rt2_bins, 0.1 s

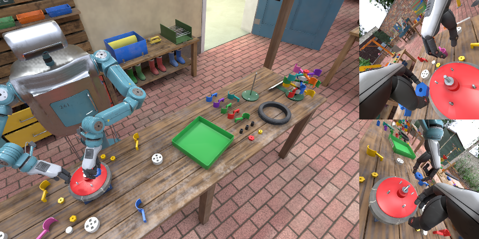R 503 -188 166, 0 0 -100, 72 70 0, 34, tips 15 22 125, 24 71 125, 6 71 125. L 560 -51 170, 0 1 -100, -72 69 1, 19, tips 15 -26 124, 15 -75 125, 6 -45 63. Base. Camera 1154 19 946, -58 38 -72, 59 81 -4

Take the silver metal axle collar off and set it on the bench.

0 129 145 129 128 128 128 165 128 128 128 128 128 128 128 128 128 139 139 121 128 128 130 244 128 128 128 128 128 128 128 128 128 128 128 128
